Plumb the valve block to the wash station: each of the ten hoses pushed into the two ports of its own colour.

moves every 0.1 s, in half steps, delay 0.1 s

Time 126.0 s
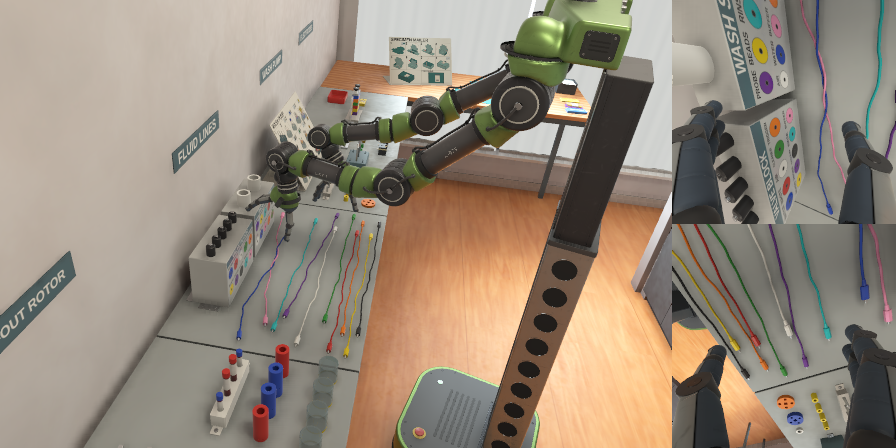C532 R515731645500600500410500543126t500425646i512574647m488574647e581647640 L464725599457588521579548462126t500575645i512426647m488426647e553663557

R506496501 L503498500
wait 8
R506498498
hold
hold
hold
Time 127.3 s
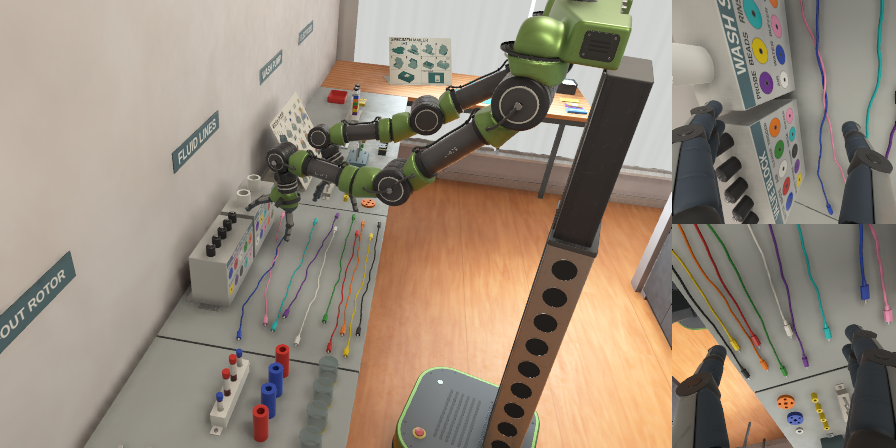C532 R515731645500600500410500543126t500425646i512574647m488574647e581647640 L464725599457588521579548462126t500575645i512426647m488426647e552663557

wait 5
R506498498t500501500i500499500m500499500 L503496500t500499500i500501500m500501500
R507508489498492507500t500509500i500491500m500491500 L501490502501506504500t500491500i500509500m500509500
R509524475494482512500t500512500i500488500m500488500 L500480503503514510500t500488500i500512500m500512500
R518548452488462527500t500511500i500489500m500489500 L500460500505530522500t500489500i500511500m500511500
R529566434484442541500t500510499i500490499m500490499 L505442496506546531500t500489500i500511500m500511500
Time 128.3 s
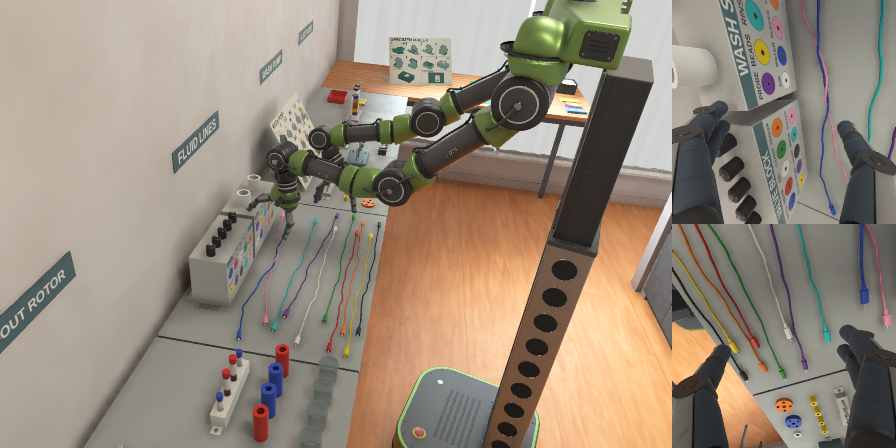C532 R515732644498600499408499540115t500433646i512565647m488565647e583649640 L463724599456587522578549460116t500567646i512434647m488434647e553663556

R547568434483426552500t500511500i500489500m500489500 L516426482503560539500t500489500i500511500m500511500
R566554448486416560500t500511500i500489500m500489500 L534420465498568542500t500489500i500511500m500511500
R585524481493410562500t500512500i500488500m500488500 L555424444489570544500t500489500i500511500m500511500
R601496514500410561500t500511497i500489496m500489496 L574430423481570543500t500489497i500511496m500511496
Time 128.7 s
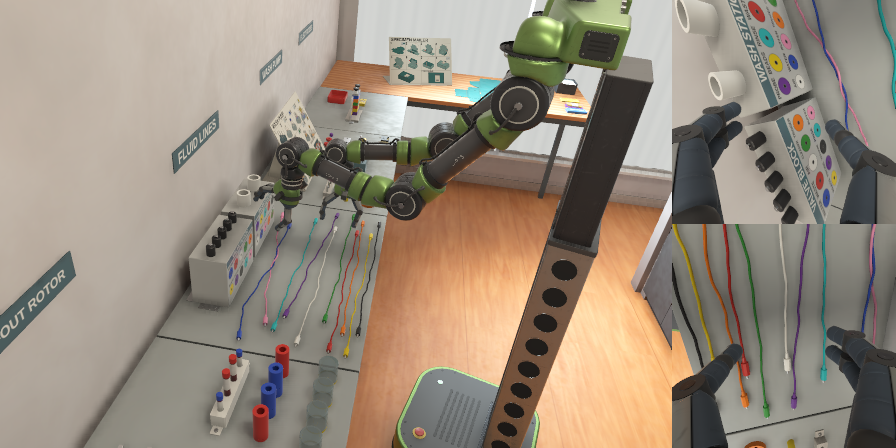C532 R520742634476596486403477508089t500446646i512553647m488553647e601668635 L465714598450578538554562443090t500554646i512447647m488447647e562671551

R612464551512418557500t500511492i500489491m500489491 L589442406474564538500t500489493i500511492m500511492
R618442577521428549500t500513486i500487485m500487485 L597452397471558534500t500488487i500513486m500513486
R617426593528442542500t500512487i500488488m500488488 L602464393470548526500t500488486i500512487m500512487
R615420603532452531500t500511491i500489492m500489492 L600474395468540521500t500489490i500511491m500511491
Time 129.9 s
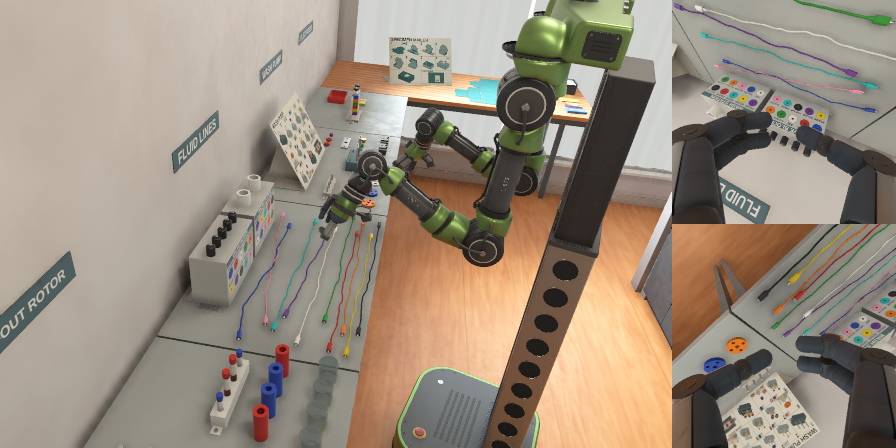C532 R568716669448585488447457427022t500480628i512520630m488520630e663687626 L504699556454579540482536408023t500520628i512480630m488480630e609687530

R619420579534504491500t500509496i500493497m500493497 L584488426475512497500t500499500i500502500m500502500
R612428567531506491500t500495504i500503502m500503502 L576488435476510496500t500493497i500505498m500505498
R594442553525506490500t500496503i500502502m500502502 L563490447481508495500t500503502i500498501m500498501
R571456538519506492500t500494504 L549490461485506497500t500503502
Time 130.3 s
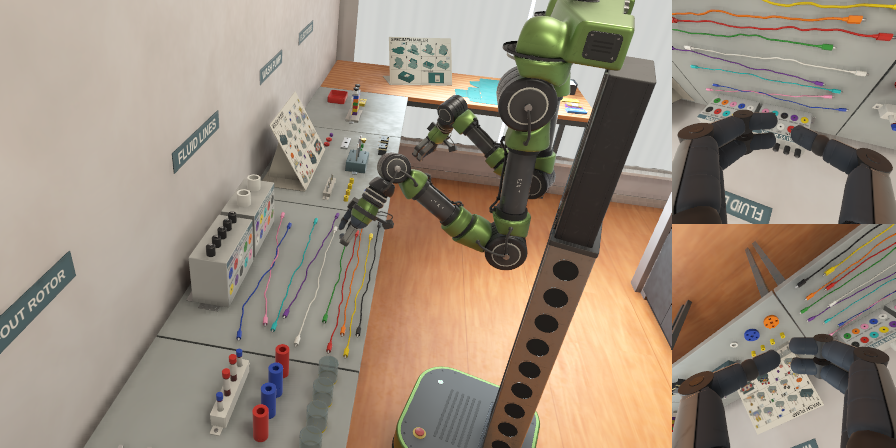C532 R589702684452587506446475420008t500488625i512513628m488513628e669686620 L519697543458586530475521406012t500515627i512485629m488485629e621687527

R544472524 L530494476
L516496488
R509494505503502498500
hold
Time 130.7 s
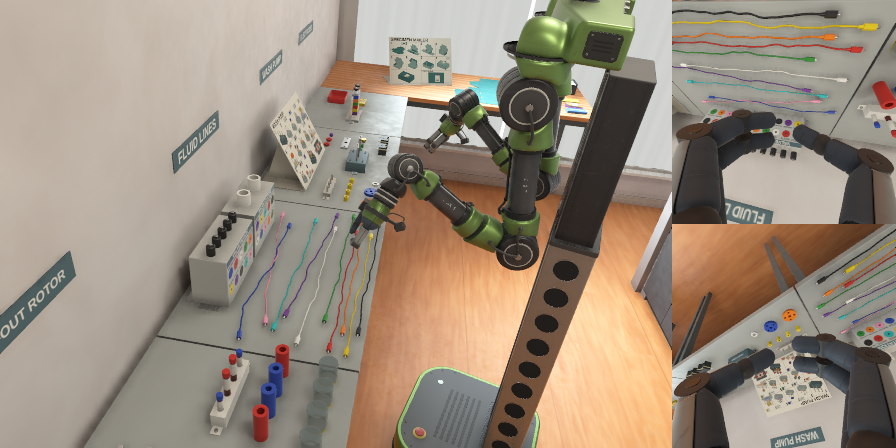C532 R598696689455588514443484419016t500482629i512516630m488516630e671686618 L525696538460588526473515405017t500518629i512484630m488484630e627686526

hold
R502498499500500500500
hold
hold
hold
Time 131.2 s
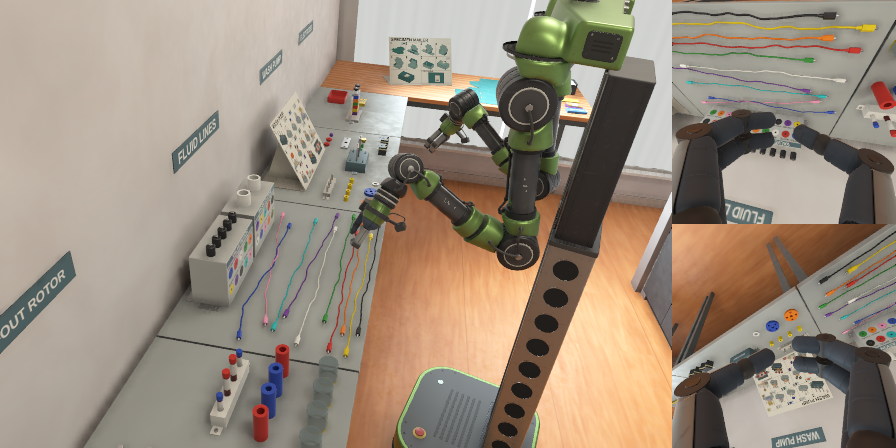C532 R598696690455588515443485419016t500482629i512516630m488516630e670686618 L525696537460588526473515405017t500518629i512484630m488484630e627686526

hold
L504498499
hold
hold
L502500499
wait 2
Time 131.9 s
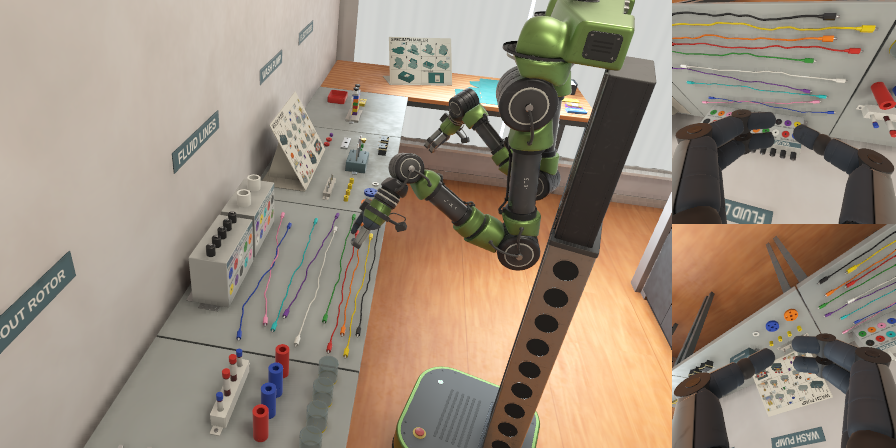C532 R598696690455588515443485419016t500482629i512516630m488516630e670686618 L526696537460588526473515405017t500518629i512484630m488484630e627686526

R502504499 L502504499
R502518499e502518499 L502518499e498518501
R502536499e502536499 L502534499e497536500
R502548499e500552500 L502548499e497552500
R502550499e498554501 L502548499e496554501
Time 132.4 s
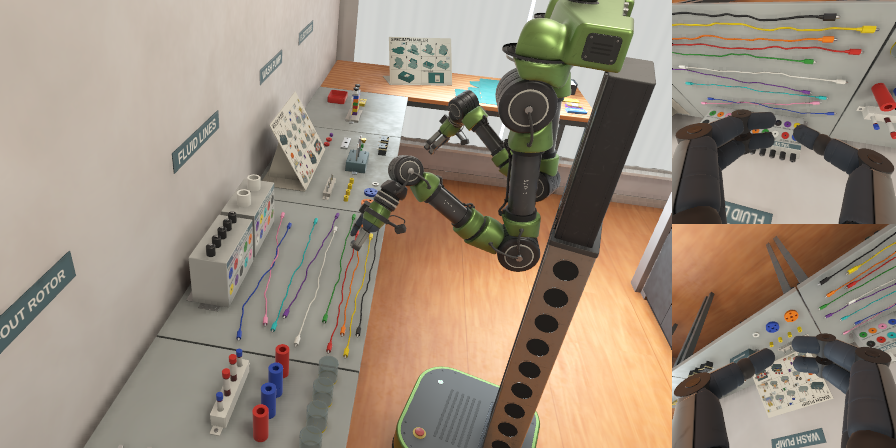C532 R598699690455588515443485419016t500482629i512516630m488516630e671688617 L526699537460588526473515405017t500518629i512484630m488484630e627688526

R503538500e498542501 L503538500e497542500
hold
hold
R502502499 L502502499
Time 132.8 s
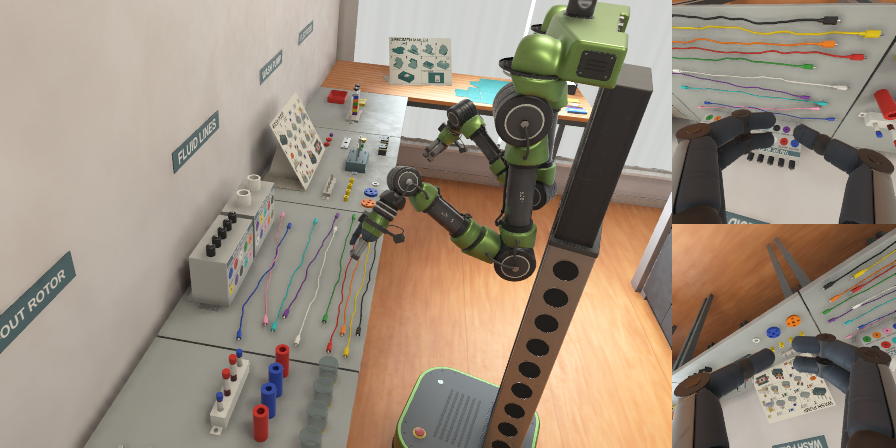C532 R598705690455588515443485419016t500482629i512516630m488516630e671695618 L526705537460588526473515405017t500518629i512484630m488484630e627695526

hold
hold
B501500502
B503502509
B506505520
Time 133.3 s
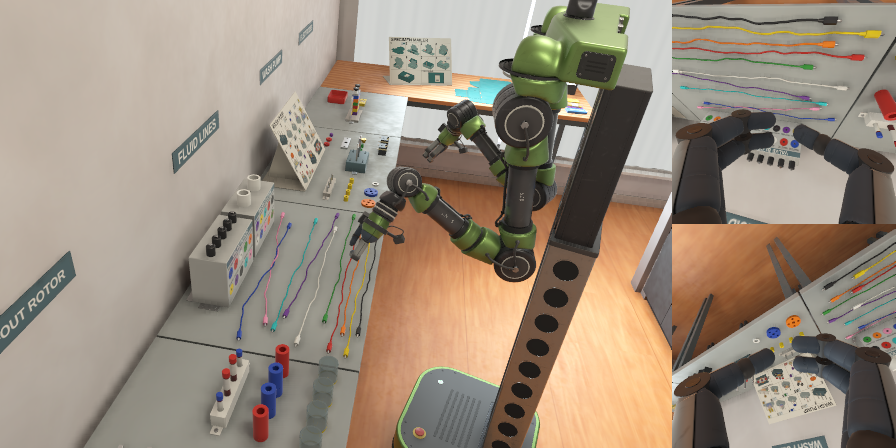C532 R598706690455588515443485419016t500482629i512516630m488516630e670695618 L526706537460588526473515405017t500518629i512484630m488484630e627695526

B509508531
B512511541
B515513551
L498502497 B518515560
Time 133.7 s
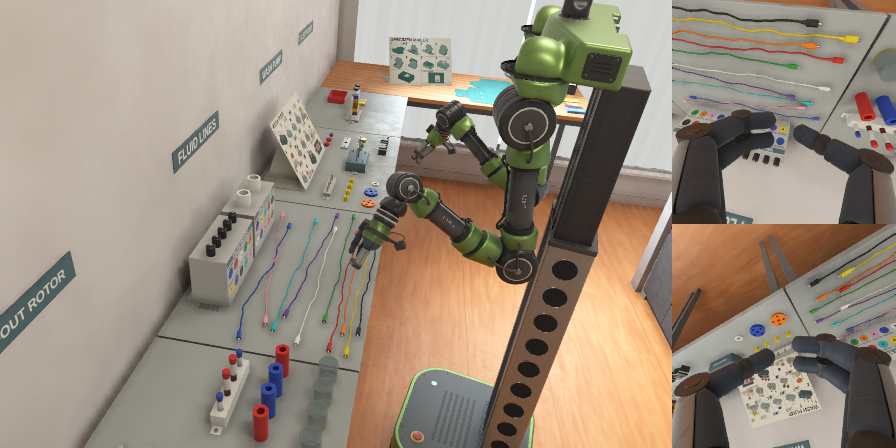C532 R584706684454588511450484415016t500482629i512516630m488516630e662695618 L525705526458588522481515403017t500518629i512484630m488484630e626695523

B520517567
B521519572
B522520576
B523520578
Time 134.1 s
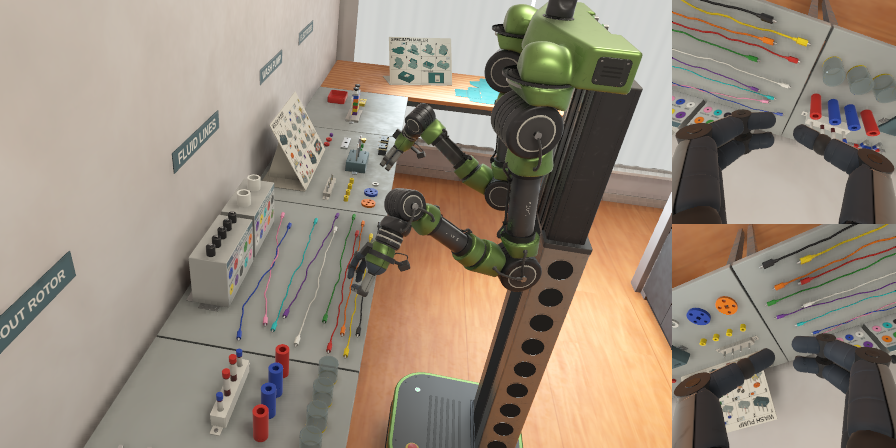C532 R557706668453588503465484408016t500482629i512516630m488516630e642695616 L525706502455588515497515401017t500518629i512484630m488484630e626695516

B523520579
B522520579
B522520577
B521519573
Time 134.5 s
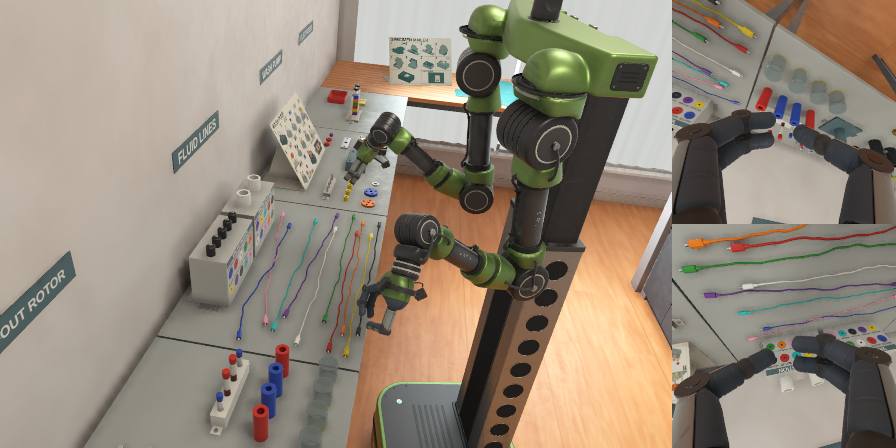C532 R521706635454588491490485402016t500482629i512516630m488516630e619695608 L533706466453588503523515404017t500518629i512484630m488484630e627695507

B520518567
B518515560
B515513552
B512511543
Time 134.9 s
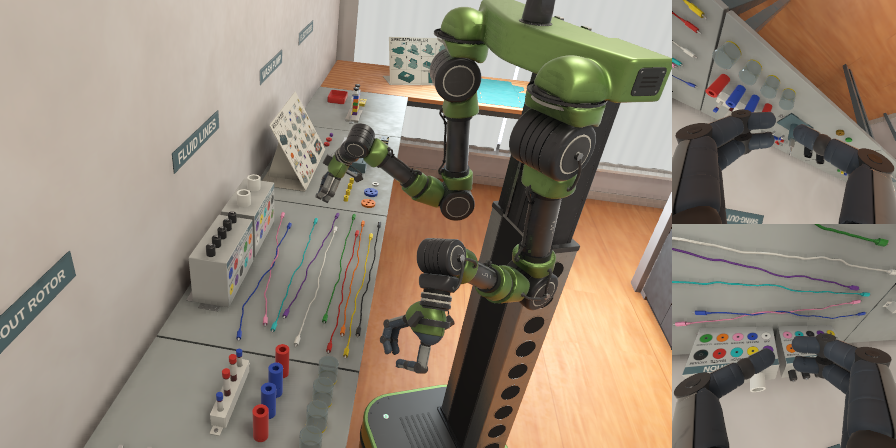C532 R501706606456588483509485402016t500482629i512516630m488516630e601695597 L544706443453588494541515410017t500518629i512484630m488484630e629695500

B510508533
B507505522
B503502511
hold
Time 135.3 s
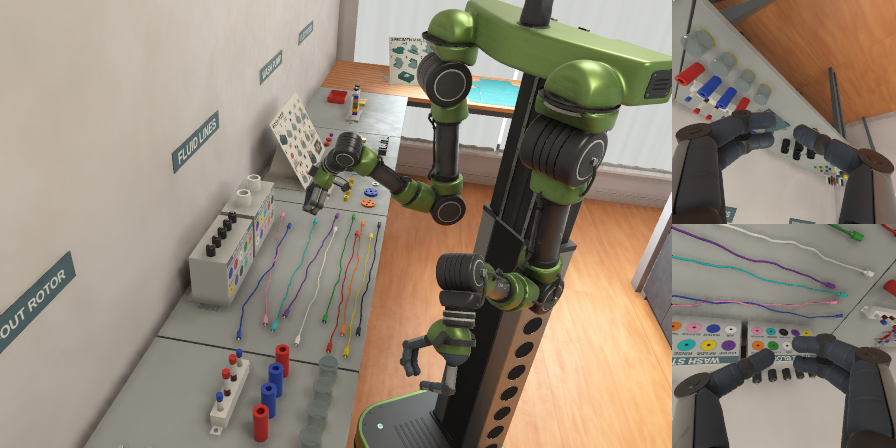C532 R492705585459588477521485403016t500482629i512516630m488516630e594695590 L555706429454588488551516416017t500518629i512484630m488484630e632695496

hold
hold
hold
hold
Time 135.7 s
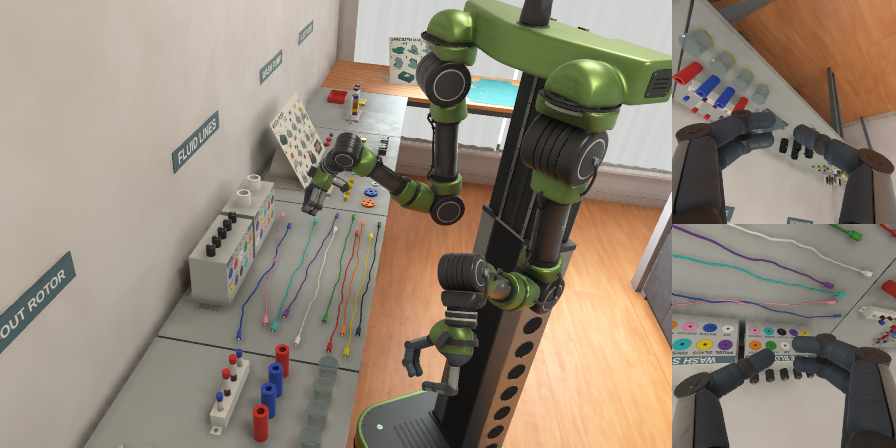C532 R491706585459588477521485404016t500482629i512516630m488516630e593695590 L555705429454588488552515416017t500518629i512484630m488484630e632695496

R496496485502490499500
R489496473505478496500
R480500449508460494500
R470508427511442491500
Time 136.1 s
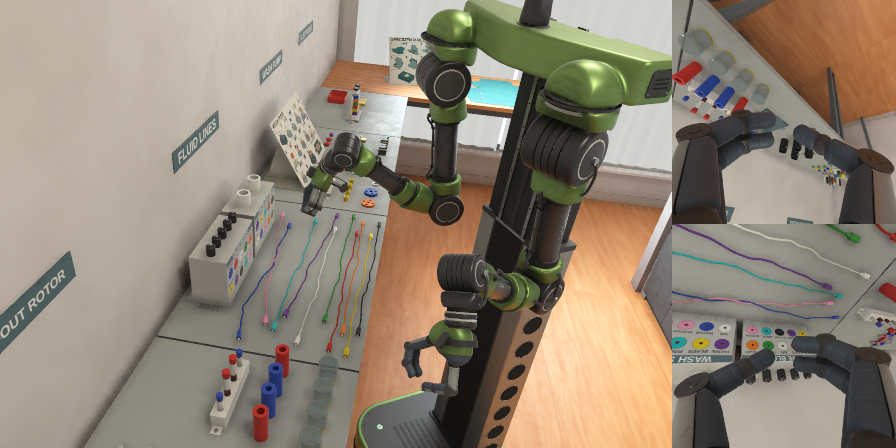C532 R491705584460588476523485404016t500482629i512516630m488516630e592695590 L555706428454588488552515416017t500518629i512484630m488484630e632695496

R462524407514428489500
R457540394518420488500
R453562386520414489500
R453580384522412493500
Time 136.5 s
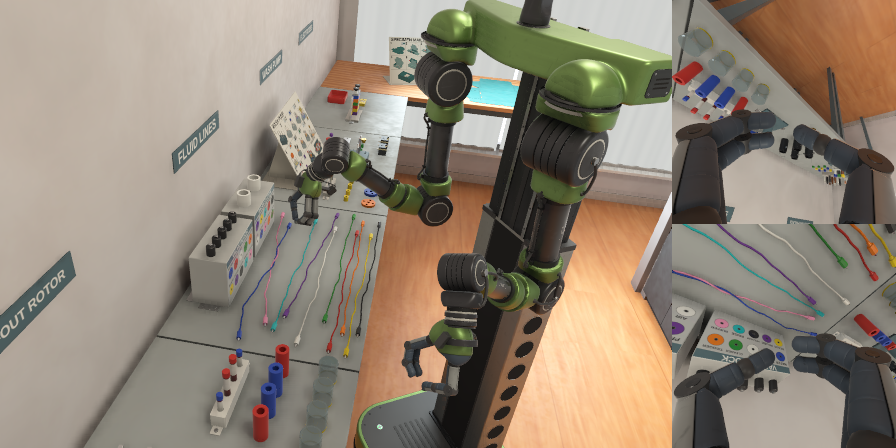C532 R486709570475593471555489417016t500482629i512516630m488516630e583696589 L555706429454588488552515416017t500518629i512484630m488484630e632695496

R455598382522412495500
R455610382522412498500
R458622386521416501500
R460630392519420505500
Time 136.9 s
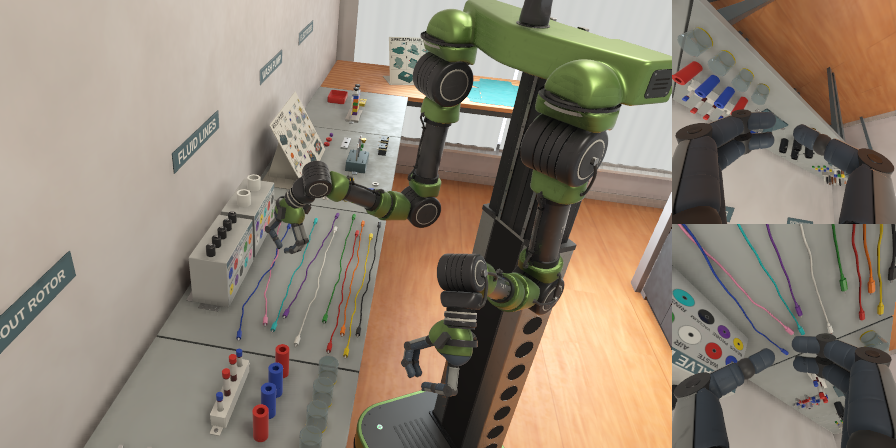C532 R478723552492597476587495451016t500482629i512516630m488516630e574697587 L555706428454588488552515416017t500518629i512484630m488484630e632695496

R464634401518426506500
R470628414515436506500
R476606432511450507500
R484582451507464505500
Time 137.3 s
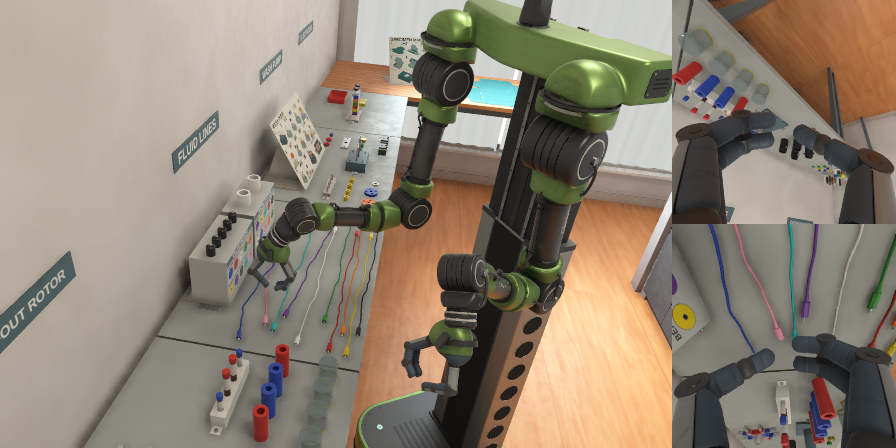C532 R472743536499599485600499490016t500482629i512516630m488516630e566696583 L555706428454588488552515416017t500518629i512484630m488484630e632695496

R492550473
hold
R500510497500496503500
hold
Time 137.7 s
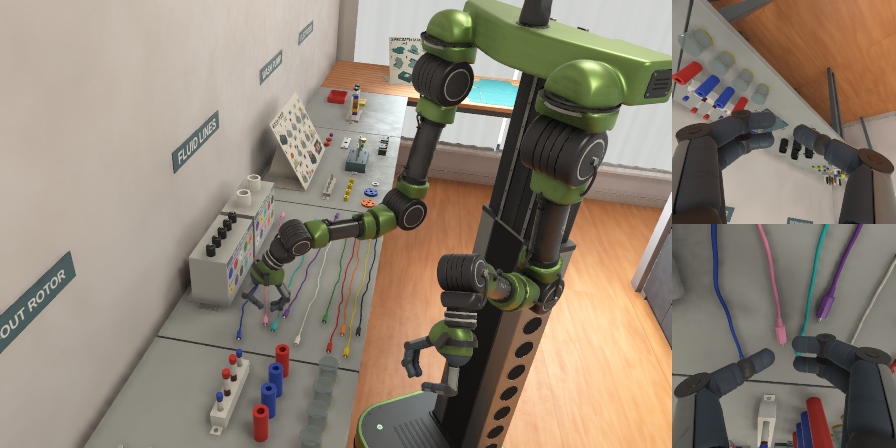C532 R470753530499599488600501506016t500482629i512516630m488516630e563695580 L555706428454588488552515416017t500518629i512484630m488484630e632695496

hold
hold
R500506503502500493500
R497514505507500487500
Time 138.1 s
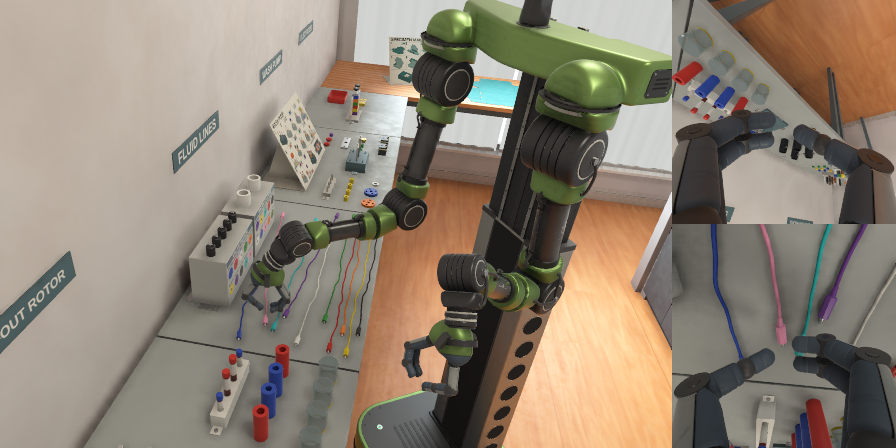C532 R470754530499599488600502507016t500482629i512516630m488516630e563695580 L555706428454588488552515416017t500518629i512484630m488484630e632695496

R492530509513500477500
R490542510516498472500
R492548512514498476500
R493544508510498484500
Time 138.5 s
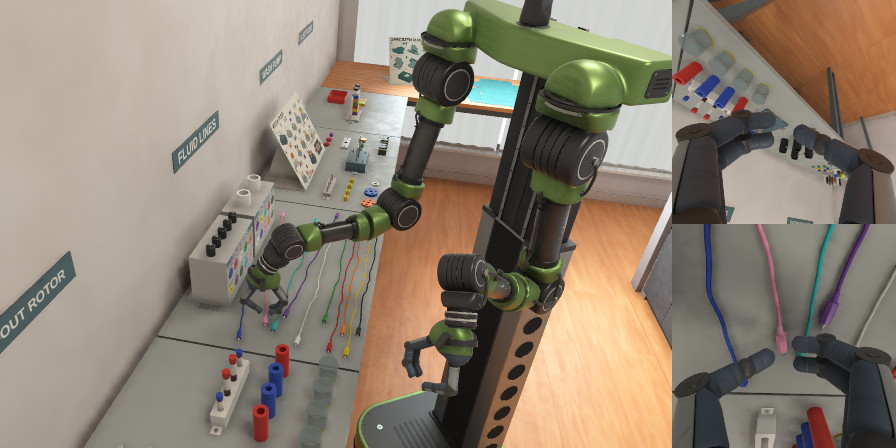C532 R469758531508599493599492507016t500482629i512516630m488516630e557694577 L555706428454588488552515416017t500518629i512484630m488484630e632695496

R492532506
R488516502502500496500
R486506501
R483502501
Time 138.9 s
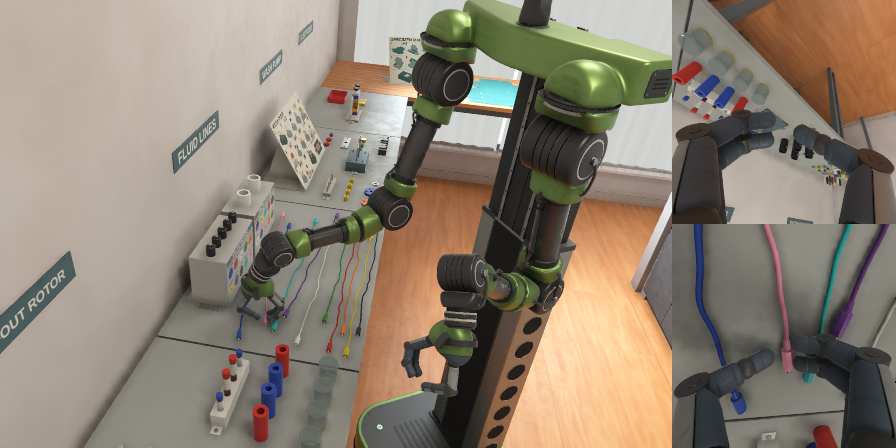C532 R468764532515599498599485507016t500482629i512516630m488516630e552693575 L555706428454588488552515416017t500518629i512484630m488484630e632695496

R484500500
R493500501500500503500
R500502500493500513500
R504504502487502523500
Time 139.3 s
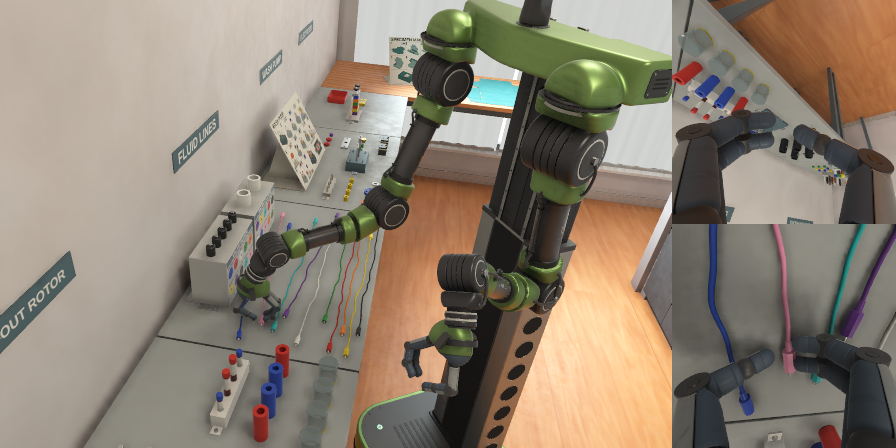C532 R465764532516599498598484507017t500482629i512516630m488516630e549692574 L555706428454588488552515416017t500518629i512484630m488484630e632695496

R507506502484502528500
R507506502484502525500
R506506501489500519500
R504506502493500511500
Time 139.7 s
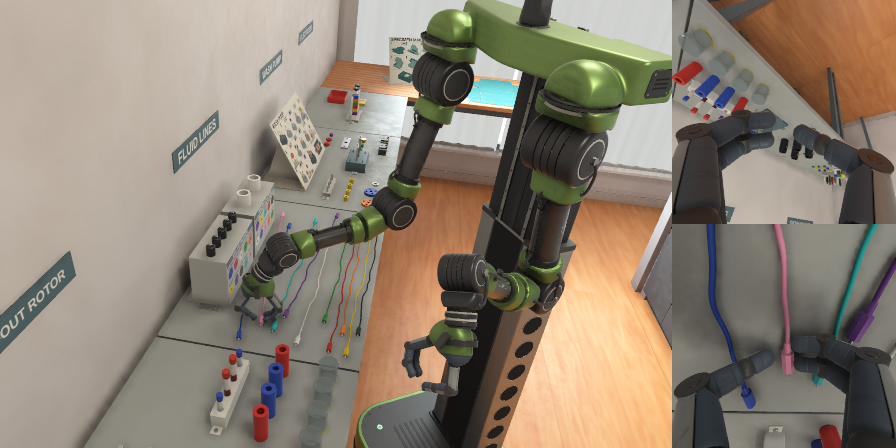C532 R465765532504599491600497507016t500482629i512516630m488516630e556694577 L555706429454588488552515416017t500518629i512484630m488484630e632695496

R503504500t500500501
hold
Ri500501501
hold
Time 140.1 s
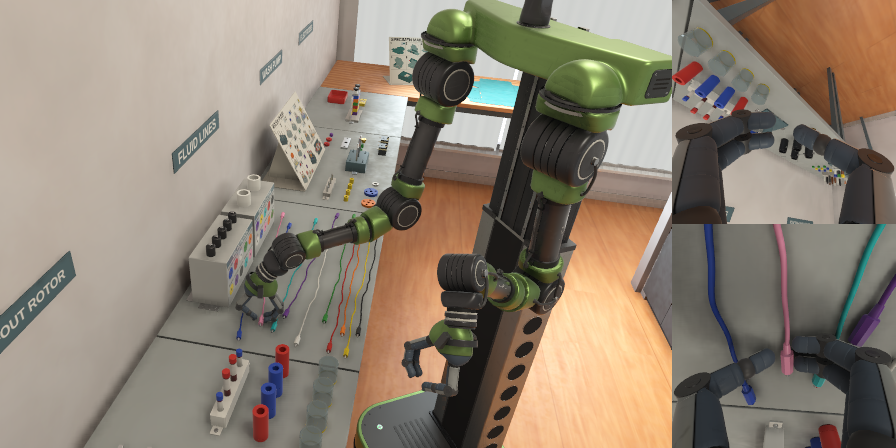C532 R465765532499599488600502507016t500483629i512516630m488516630e559695579 L555706428454588488552515416017t500518629i512484630m488484630e632695496

hold
Rt500499501
R503502500t500503501i500497501m500496500
Rt500504500i500496500m500495500
Rt500505500i500495500
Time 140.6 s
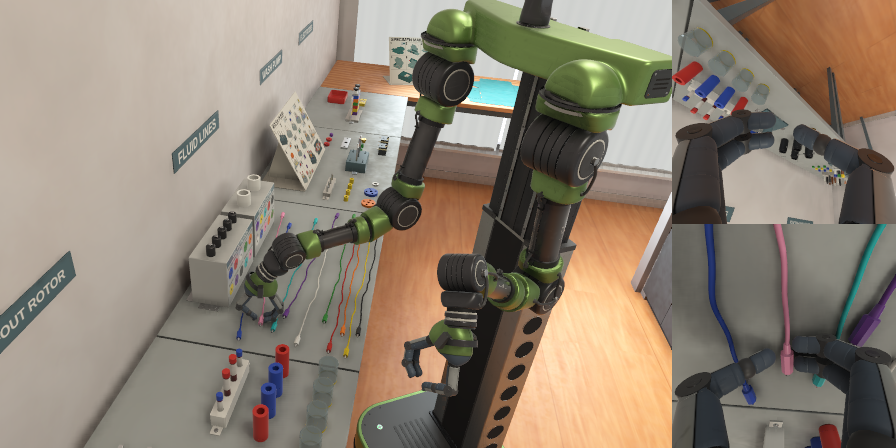C532 R465765531499599488600502506015t500483629i512516630m488516630e559695579 L555706428454588488552515416017t500518629i512484630m488484630e632695496

R504502502t500505500i500495500m500495500
Rt500499500i500496500m500500501
Rt500504498i500497499m500496498
Rt500514490i500490494m500488493
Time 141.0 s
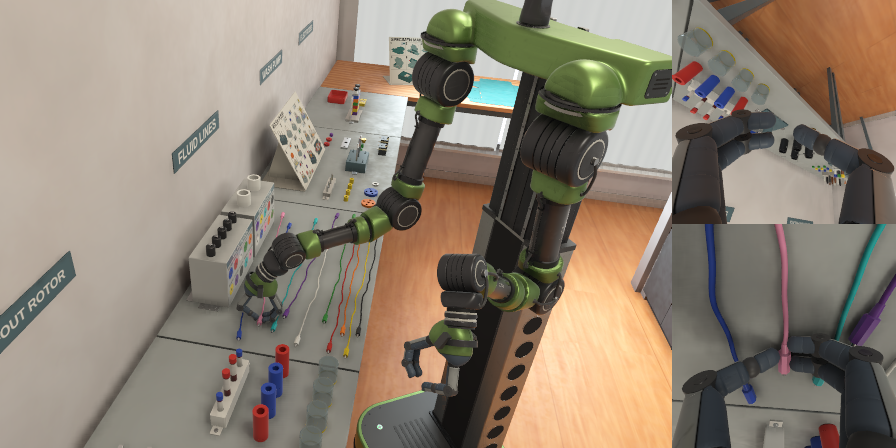C532 R465765531499599488600502507007t500487630i512511631m488512631e559695579 L555706428454588488552515416017t500518629i512484630m488484630e632695496

Rt500522483i500484490m500482489
Rt500523482i500482489m500481488
Rt500521484
Rt500518487
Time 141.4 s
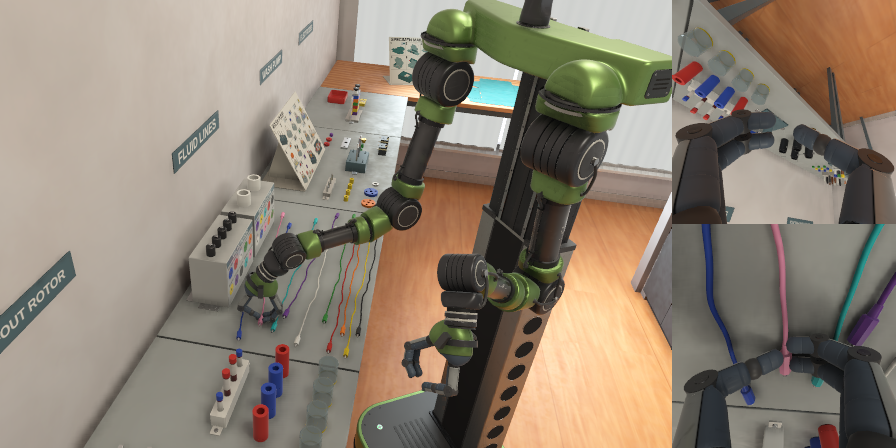C532 R465765531499599488600502507002t500492625i512510630m488511631e559695579 L555706428454588488552515416017t500518629i512484630m488484630e632695496

Rt500518486
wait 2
R501484507500504500500
R501466517500514500500
R501446540500532500500
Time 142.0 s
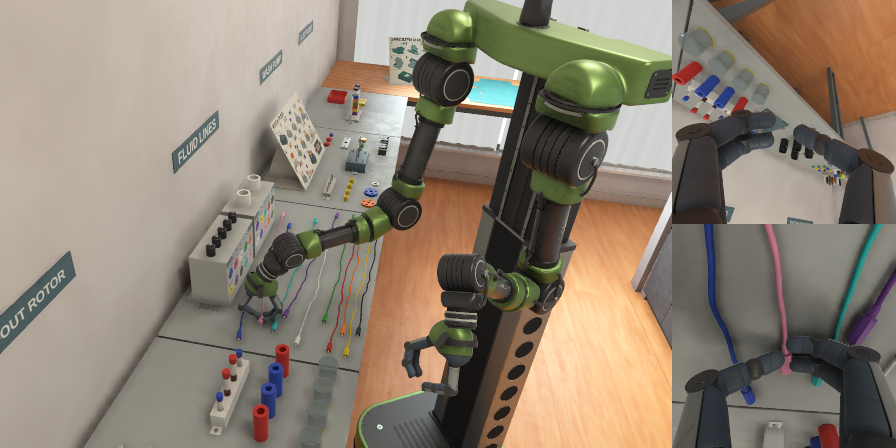C532 R465764532499599488600501505002t500492625i512510630m488512631e559695579 L555706428454588488552515416017t500518629i512484630m488484630e632695496

R503436564500554500500
R502442586502570499500
R502452598502582499500
R503466607502586499500
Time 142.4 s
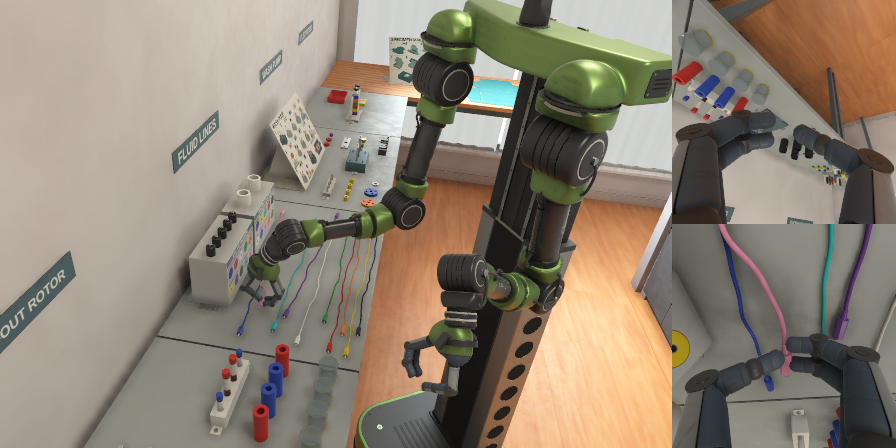C532 R465755542496599488597501478002t500492625i512510630m488512631e562695581 L555706428454588488552515416017t500518629i512484630m488484630e632695496

R506476610502590499500
R508484613502590499500
R511488617503590498500
R515492618503590498500
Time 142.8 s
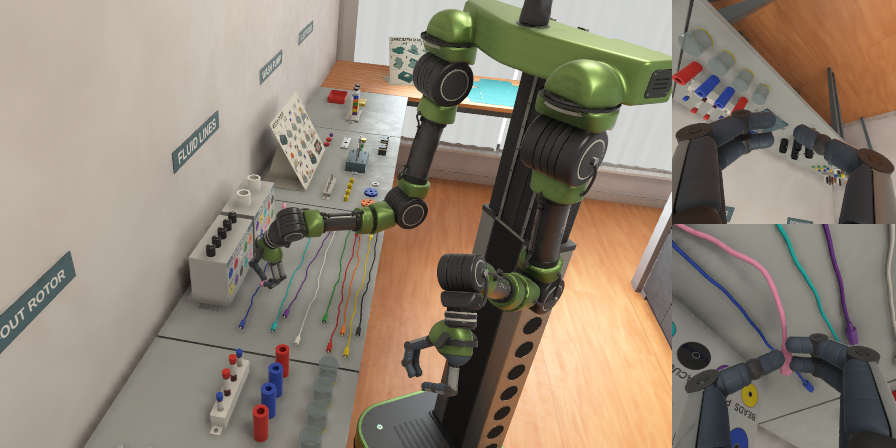C532 R466752559492599491576500435002t500492625i512510630m488512631e564696583 L555706428454588488552515416017t500518629i512484630m488484630e632695496

R517496622503592498500
R516500620502592499500
R512504615502590499500
R501510601502584499500
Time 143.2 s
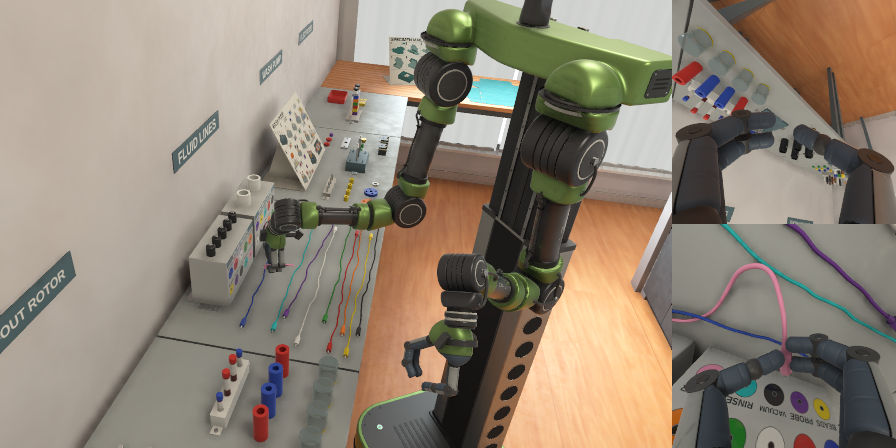C532 R468751575491599495542500409002t500492625i512510630m488512631e564696584 L555706428454588488552515416017t500518629i512484630m488484630e632695496

R489514583500576497500
R476514557500560497500
R470514536502544499500
R475508520
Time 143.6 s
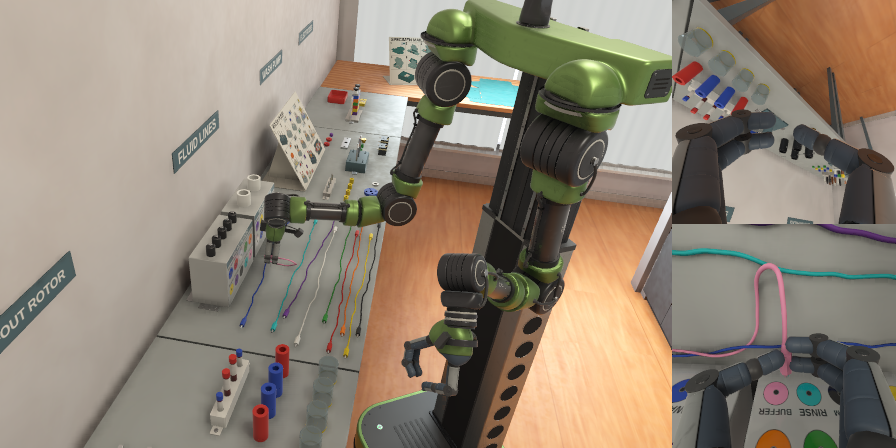C532 R466754590491600500497499400002t500492625i512510630m488512631e558695585 L555706429454588488552515416017t500518629i512484630m488484630e632695496

hold
hold
R501498502500502500500
hold
